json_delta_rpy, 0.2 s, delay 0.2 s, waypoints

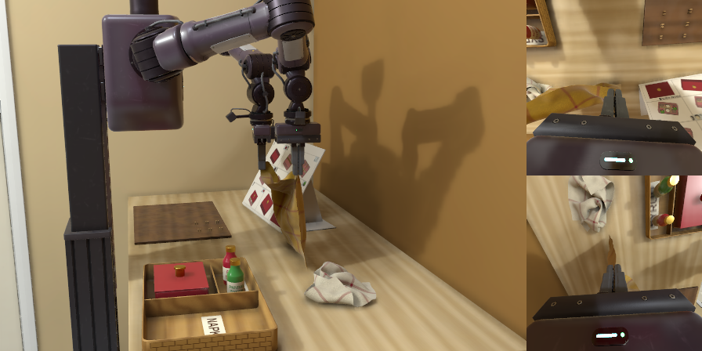R 420 -109 274, 0 0 -100, -99 11 0, 2. L 375 116 249, 1 0 -100, 15 99 0, 2. Base. Camera 5 -1583 573, 21 96 -20, 98 -22 -1

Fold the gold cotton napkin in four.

{"right": {"position": {"x": -22.3, "y": -14.8, "z": 30.7}, "rotation": {"roll": 0.0, "pitch": 0.3, "yaw": 4.1}, "grip": 0.03}, "left": {"position": {"x": 3.8, "y": 2.7, "z": 47.8}, "rotation": {"roll": 0.1, "pitch": 0.6, "yaw": -1.9}, "grip": 0.03}, "base": {"forward": 0.7, "left": 0.5, "turn_left": 0.0}}
